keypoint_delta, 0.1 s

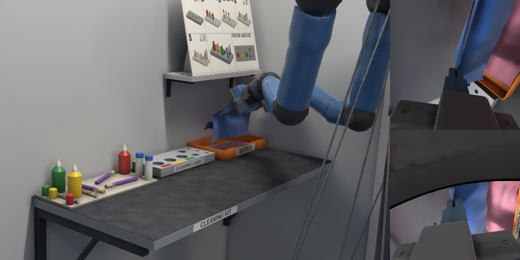R 223 365 2144, -66 56 50, 44 83 -34, 3. L 114 355 2001, -66 56 50, 45 83 -33, 3. Base. Camera 517, 1 21 98, 100 -5 0

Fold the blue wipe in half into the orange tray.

R483507513498494503501502500 L484507512500500500497492503 B500500500
